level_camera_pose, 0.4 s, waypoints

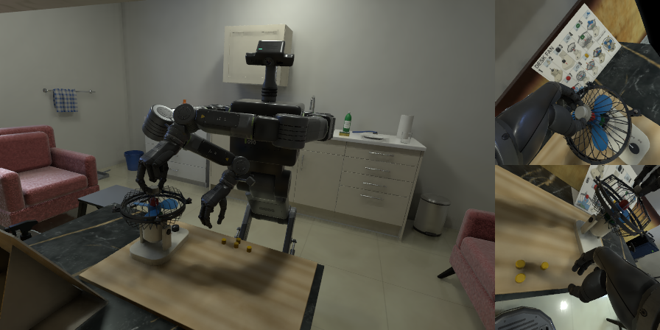R -90 457 824, 0 100 0, -79 0 -61, 26, tips 15 26 124, 23 67 125, 6 67 125, -10 40 66, -22 39 60. L -256 284 705, 0 100 0, 69 0 73, 23, tips 15 -28 124, 24 -66 125, 5 -66 124, -10 -43 56, -22 -42 51. Base. Camera 1267, 2 28 96, 100 -6 0
R477614456500600500421500439026t500500500i500500500m500500500r500500500l500500500 L436571426500600500569500573023t500500500i500500500m500500500r500500500l500500500 B500500500

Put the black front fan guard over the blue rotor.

Ri500500501m500500501 L436572426500600500569500572008t501490497i498507498m500503499r500501500l501500501
